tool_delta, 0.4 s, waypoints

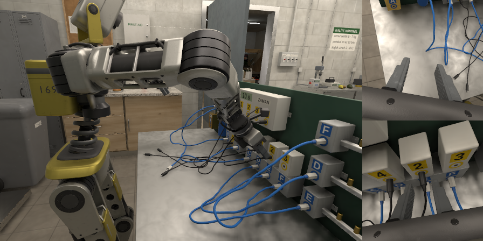R 289 291 594, 66 74 15, 21 1 -98, 31. L -88 158 1108, 57 81 -13, -22 0 -97, 44. Base. Camera 445, 0 29 96, 100 -1 0

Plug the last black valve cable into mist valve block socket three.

R455471408525500472503 L500500500 B500500500
